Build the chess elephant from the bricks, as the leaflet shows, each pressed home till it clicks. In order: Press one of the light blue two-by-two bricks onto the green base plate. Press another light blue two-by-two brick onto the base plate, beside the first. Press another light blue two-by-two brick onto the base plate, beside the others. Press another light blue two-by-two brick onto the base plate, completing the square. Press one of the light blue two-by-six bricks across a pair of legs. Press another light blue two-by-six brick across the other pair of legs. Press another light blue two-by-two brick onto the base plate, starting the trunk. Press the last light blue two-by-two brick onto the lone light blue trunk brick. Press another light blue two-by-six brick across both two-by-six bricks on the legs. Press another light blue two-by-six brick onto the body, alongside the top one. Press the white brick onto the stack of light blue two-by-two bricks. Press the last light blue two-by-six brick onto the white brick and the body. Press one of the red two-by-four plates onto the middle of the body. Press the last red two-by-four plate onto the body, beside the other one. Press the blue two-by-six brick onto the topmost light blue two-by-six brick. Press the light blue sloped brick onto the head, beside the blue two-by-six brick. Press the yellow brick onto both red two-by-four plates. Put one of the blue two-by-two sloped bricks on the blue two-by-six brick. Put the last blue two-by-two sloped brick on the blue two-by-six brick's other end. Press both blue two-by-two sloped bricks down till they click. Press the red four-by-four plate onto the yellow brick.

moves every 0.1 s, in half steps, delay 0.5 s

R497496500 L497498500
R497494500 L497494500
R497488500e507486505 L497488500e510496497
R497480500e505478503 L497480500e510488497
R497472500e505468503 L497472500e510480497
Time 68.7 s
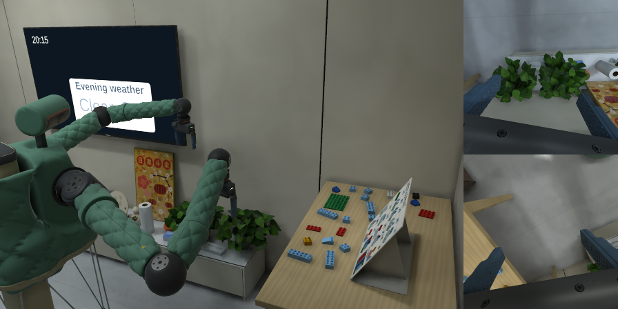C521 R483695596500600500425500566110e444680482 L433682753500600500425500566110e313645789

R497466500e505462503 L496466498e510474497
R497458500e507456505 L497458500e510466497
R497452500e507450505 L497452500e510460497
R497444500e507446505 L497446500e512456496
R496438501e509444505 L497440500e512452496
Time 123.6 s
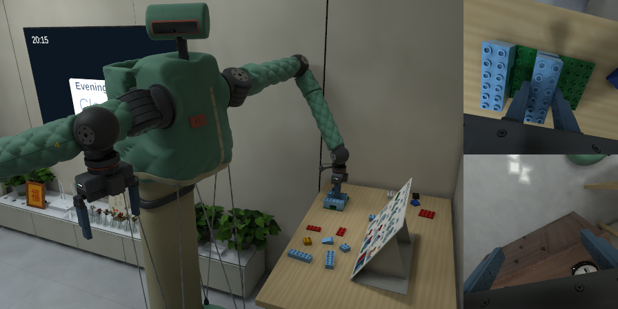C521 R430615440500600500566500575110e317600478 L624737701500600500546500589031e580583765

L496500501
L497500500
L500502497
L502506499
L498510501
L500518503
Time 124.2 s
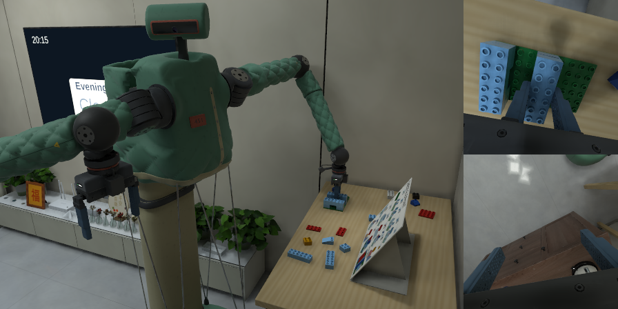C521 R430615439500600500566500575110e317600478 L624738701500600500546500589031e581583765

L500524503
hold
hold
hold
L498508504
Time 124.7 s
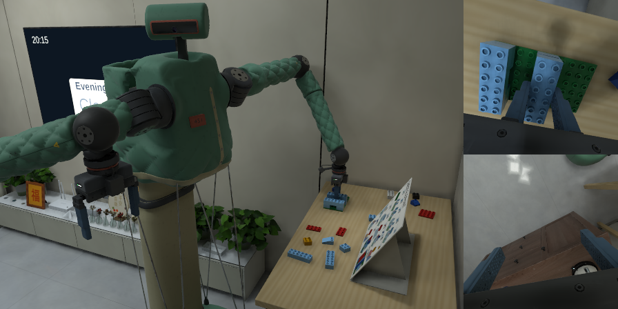C521 R430615439500600500566500575110e317600478 L624738701500600500546500589031e582584765

L498500504500500500512
L498498504
hold
L498496501
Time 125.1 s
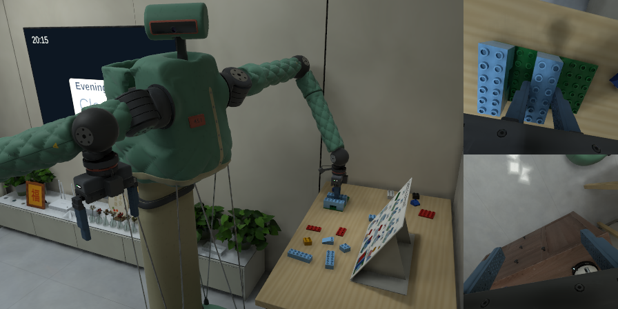C521 R430615439500600500566500575110e317599478 L624739701500600500546500589031e582584764

L497490500
L501466494500508500500
L507442487500518500500
L527442456500542500503
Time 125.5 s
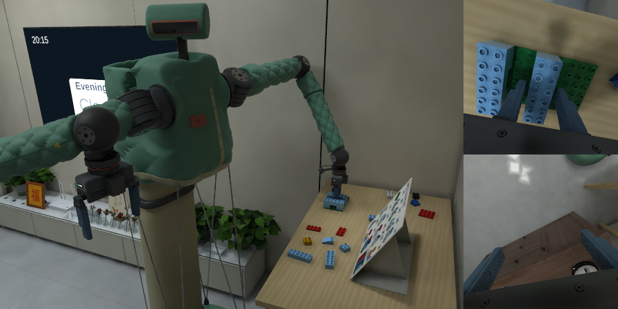C521 R430615440500600500566500575110e317600478 L624739701500600500546500589043e582584765

L550458425500566500506
L563484405500584500500
L566504400500592500500
L565514401500594500500
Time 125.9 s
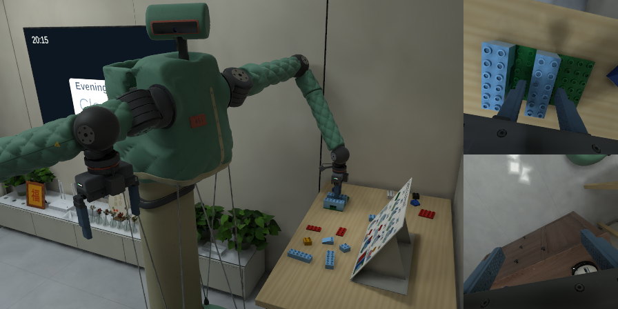C521 R430615440500600500566500575110e317600478 L625733700500600500551500586043e579581766

L564518404500592500500e571548432
L559518410499584498500
L558518411499572498500
L541526429500550500500
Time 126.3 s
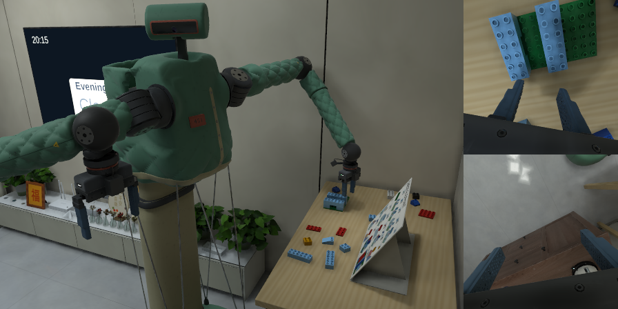C521 R430615439500600500566500575110e317600478 L637728682500600500589500545049e588588759

L530522454502526499500
L514514479500512497500
hold
hold
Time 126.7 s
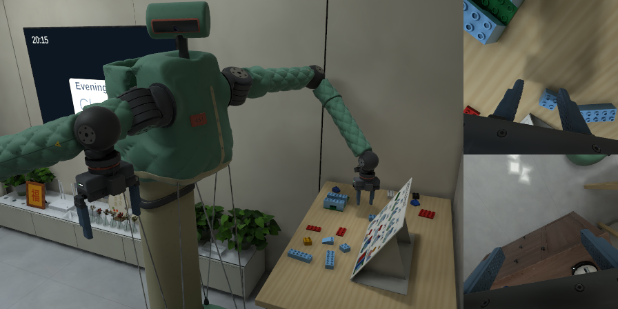C521 R430615440500600500566500575110e316599479 L650733662499600500599501486049e601597746

hold
hold
hold
L500520500
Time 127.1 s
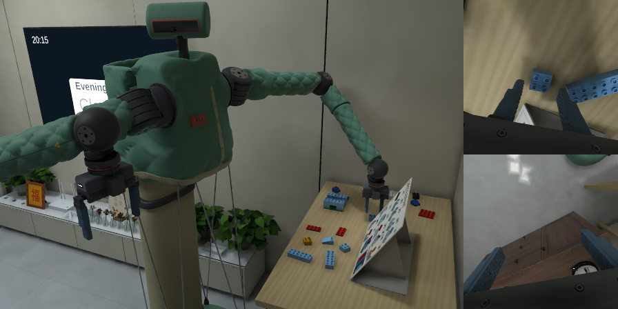C521 R430615439500600500566500575110e316599479 L654737656500600500596500474049e605601740

L498538501
L498538501500498500500
L498526501
L498514501
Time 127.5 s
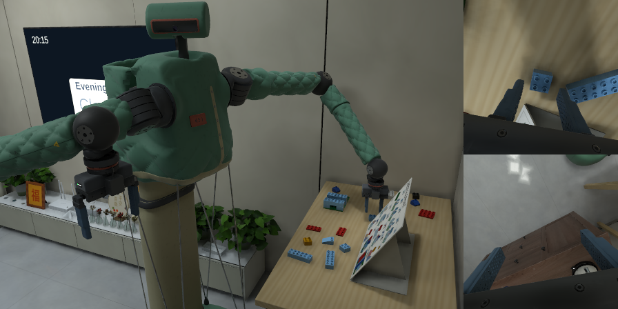C521 R430615440500600500566500575110e316599479 L654736656500600500597500474049e605601740

L498506501500500500460
L498500501500500500460
L498498501500500500460
L498496501500500500460
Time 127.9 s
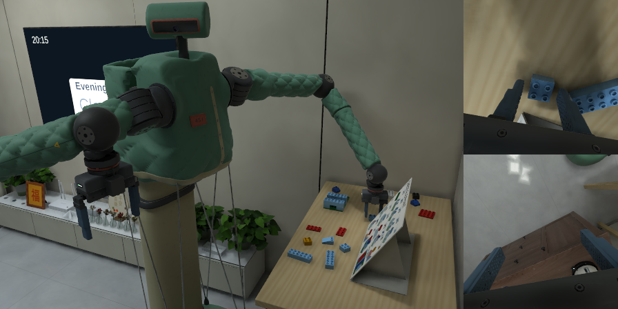C521 R430615439500600500566500575110e316599479 L654744656500600500597500475049e607604737

L499496498500500500490
L499496498500500500490
L498492501500500500490
L498468507500502500500
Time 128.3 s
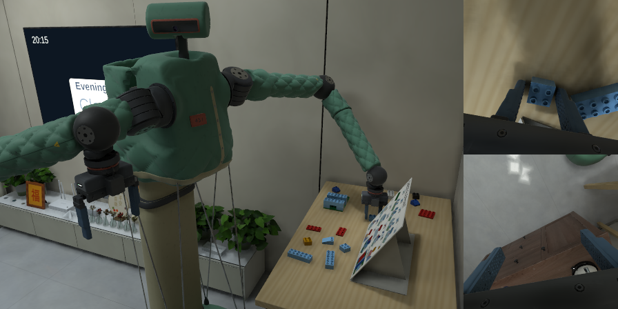C521 R430615439500600500566500575110e316599479 L654745656500600500597500475031e607605736

L492440516499504498500
L482426545500506500500
L470430575500508500500
L461448599498510501500
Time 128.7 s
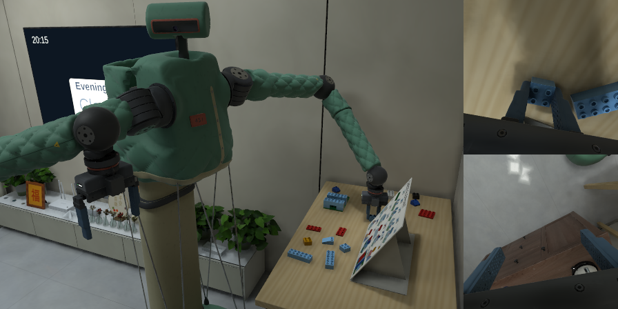C521 R430615439500600500566500575110e316599479 L654745656500600500597500475031e607604736

L455470611498512501500
L455488617500512500500
L454494620500512500500
Re503496495 L454500620501512502500e441464551
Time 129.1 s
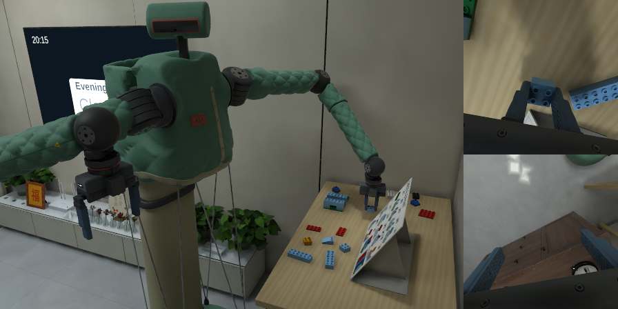C521 R430615439500600500566500575110e316599479 L651732665500600500596500471031e599596747

L453504616501512502500
L458514605500510500500
L462526591500508500500
L476538560500506500500
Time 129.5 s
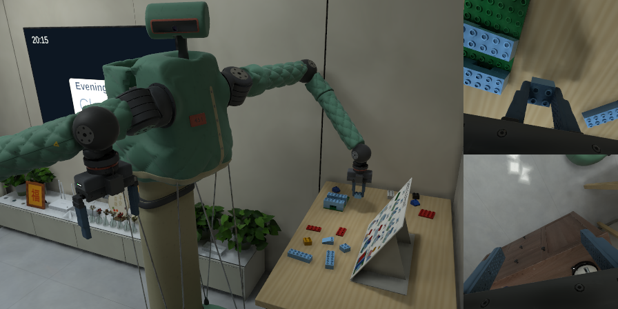C521 R430615440500600500566500575110e316599479 L642728689500600500593500463031e586586761

L488542533
L494536512
L498524504
L498514501
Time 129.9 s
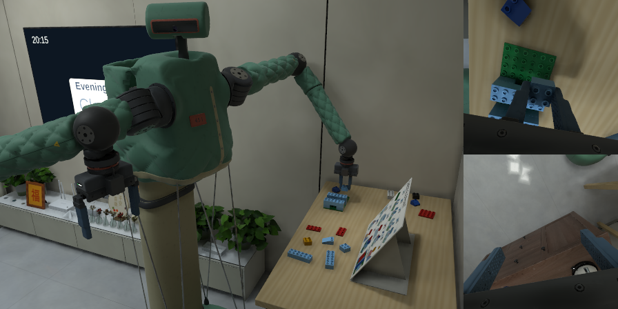C521 R430615440500600500566500575110e316599478 L633731711500600500590500456031e577580768

L497508500
L497504500
L498500501
hold
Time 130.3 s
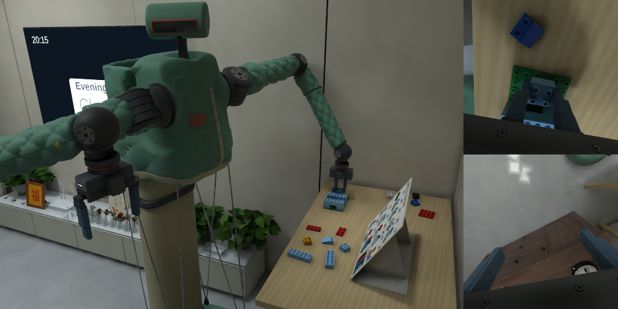C521 R430615439500600500566500575110e317599478 L632739715500600500589500455031e579582766

hold
L497502500500502500500
L498506501
L498508501
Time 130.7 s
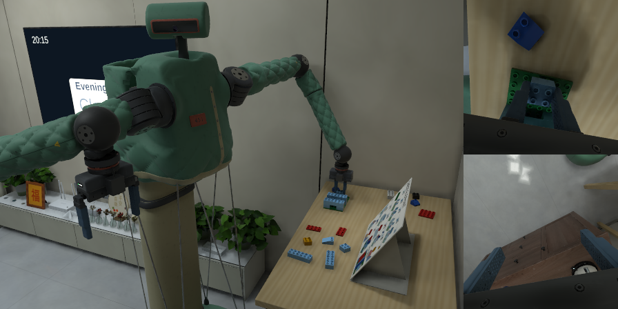C521 R430615440500600500566500575110e316599478 L632741715500600500589500455031e580583766

L498506501
L500502503
hold
L497500502
L496500501
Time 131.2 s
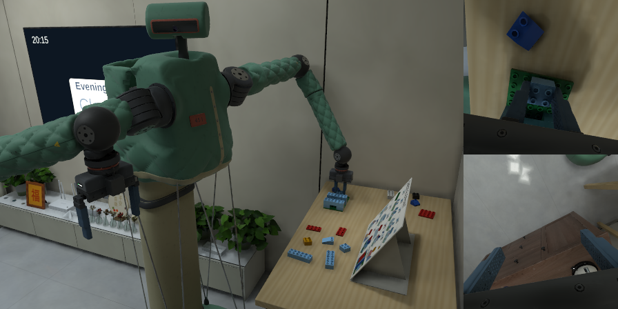C521 R430615440500600500566500575110e317599478 L632742715500600500589500454031e581583765

L497500500
L500500497
L500504500
L498508501
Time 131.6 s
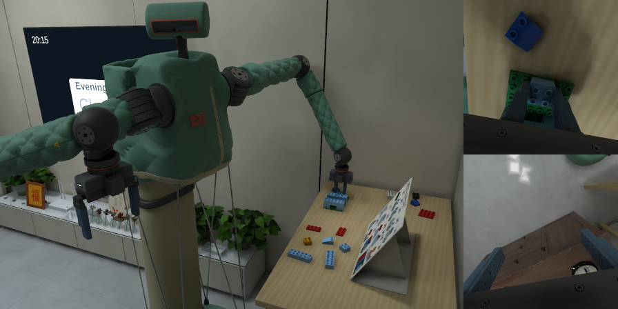C521 R430615439500600500566500575110e316599478 L632743715500600500589500454031e582583765

L498512504
L500516503
L498514501
hold
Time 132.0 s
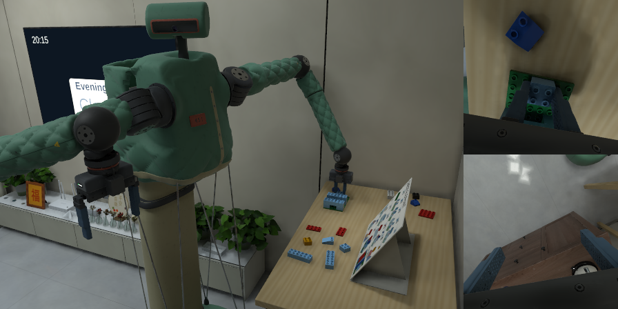C521 R430615440500600500566500575110e317599478 L632743715500600500589500454031e582584765

hold
L498504504
L498498504500500500512
hold
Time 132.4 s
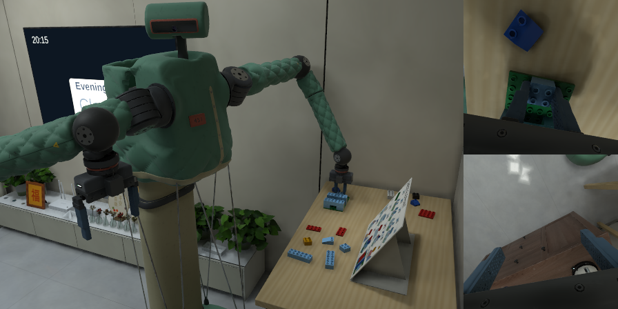C521 R430615439500600500566500575110e317599478 L632744715500600500589500454031e582584764

L498498501
L497496500
L497490500
L498464497500498500500
L496436488500494500500
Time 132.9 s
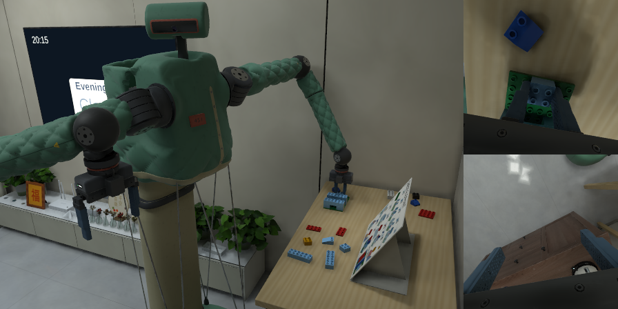C521 R430615439500600500566500575110e317599478 L632744715500600500589500454039e582584764

L488422459500488500500e467480523
L482430425500482500500e480494516
Re506500495 L477452396500478500500
L476478382500474500503
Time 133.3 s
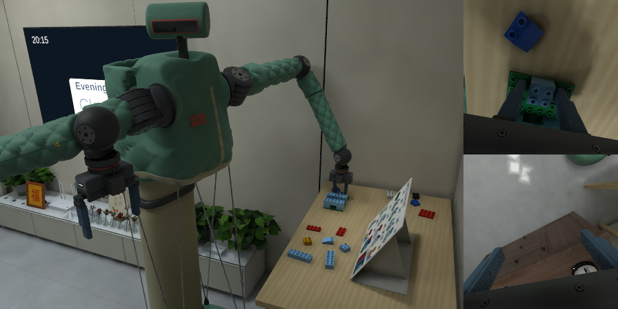C521 R430615440500600500566500575110e316599478 L632743715500600500589500454043e581583765

L471502375500472500500
L472504377500472500505
L472506380500470500500
L472506377500470500500
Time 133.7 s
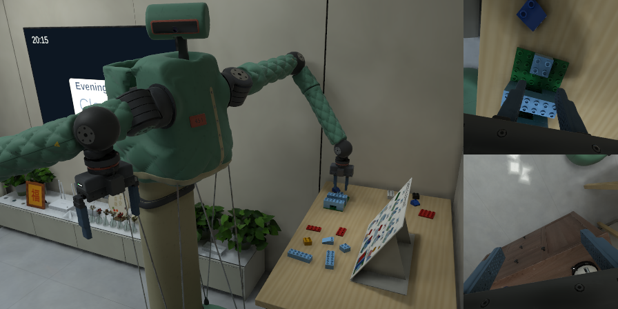C521 R430615440500600500566500575110e317599478 L629728704500600500593500463043e576580769

L470506381500470500500
L470506378499468498500
L471506375497468500500
L473506379498470501503
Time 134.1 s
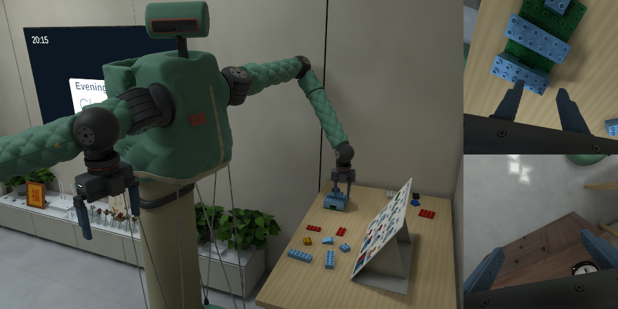C521 R430615439500600500566500575110e317600478 L624728678500600500599500483048e587587760

L474506376500470500500
L473508379500470500500e559550407
L473508381500474500500
L473506379500476500500
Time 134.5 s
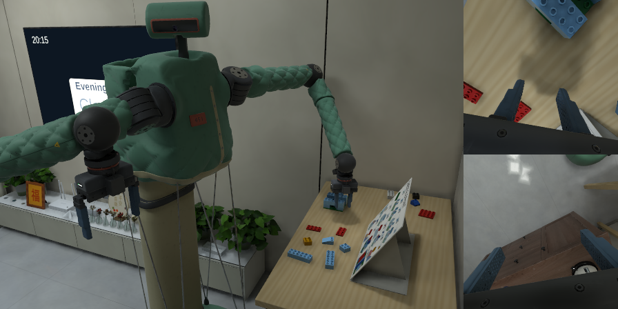C521 R430615439500600500566500575110e317600478 L618730653500600500600500506048e600597747

L473508391500480500500
L477510406497484500500
L482516425497488500500e526534426
L489518453500492500500
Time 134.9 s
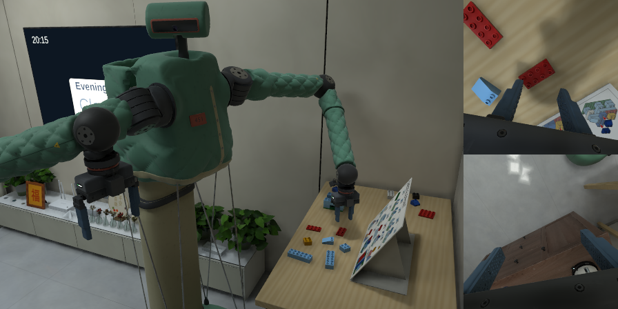C521 R430615439500600500566500575110e317600478 L613732626500600500596500527051e612608728

L494510477
L496504495
hold
hold
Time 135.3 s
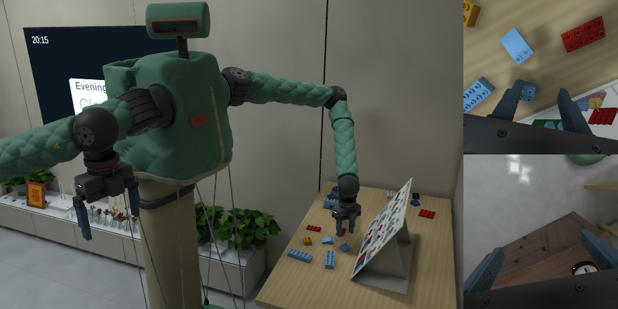C521 R430615439500600500566500575110e317601479 L607734604500600500591500540051e618617711

hold
hold
L501500502
L502500503
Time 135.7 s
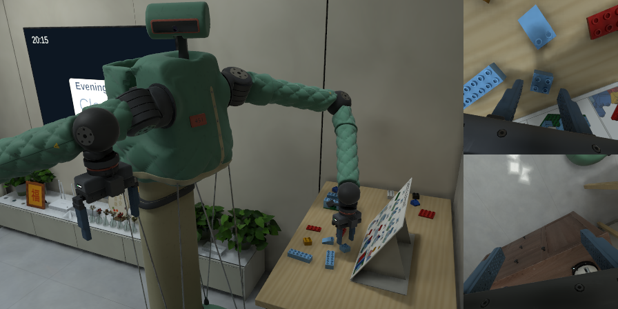C521 R430615439500600500566500575110e316601479 L606737599500600500590500543051e619618707

hold
hold
hold
L500518503
